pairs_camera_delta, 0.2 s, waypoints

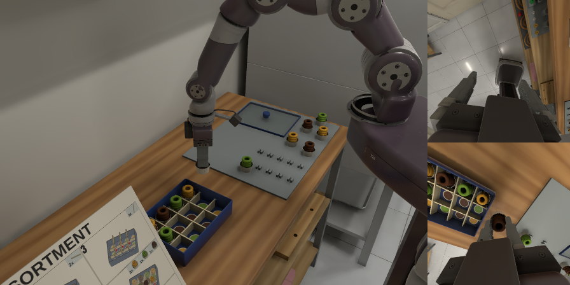R -31 44 1010, 0 82 57, -8 -57 82, 30. L 201 280 406, 0 83 56, -40 -51 76, 94. Base. Camera 727, 0 -83 -56

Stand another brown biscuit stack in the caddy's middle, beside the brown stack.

R: position x=-20 y=+34 z=-50 rotation rx=-0.3 ry=+0.8 rz=+0.4 grip=-6 | L: position x=+0 y=+0 z=-1 rotation rx=+0.1 ry=+0.0 rz=+0.1 | base forward=+0 left=+0 turn_left=+0.0
